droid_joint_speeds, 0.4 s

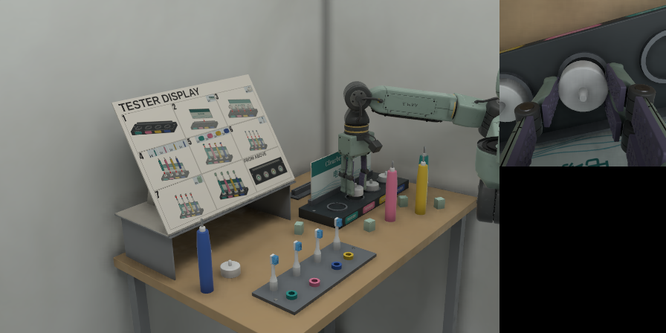R joints 74 100 -77 109 -76 99 -128, 662 -141 918, 0 1 -100, 26 97 0, 41. Torso joints 613. Base. Camera -83 1053 1442, 66 -69 -31, -73 -68 -4

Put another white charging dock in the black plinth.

[0.00, -0.02, -0.02, 0.01, -0.02, -0.02, 0.00, 0.73, 0.000, 0.000, 0.000, 0.000]
